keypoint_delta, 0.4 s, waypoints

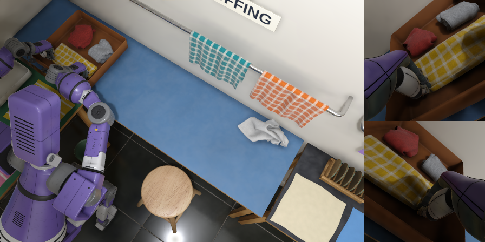R -499 1318 740, 0 100 0, 49 0 87, 0, tips 15 39 124, 21 50 126, 3 48 126, -12 47 121. L -664 1318 852, 0 100 0, -57 0 -82, 0, tips 13 -42 124, 21 -49 125, 2 -50 127, -13 -47 122. Base. Camera 2126, 1 93 35, 100 -1 0

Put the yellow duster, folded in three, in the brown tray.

R501500502500500495505500504t501493499i500512500m501516499r499520501 L501500503497500495503500503t503510499i500486501m501485499r500481502 B500500500
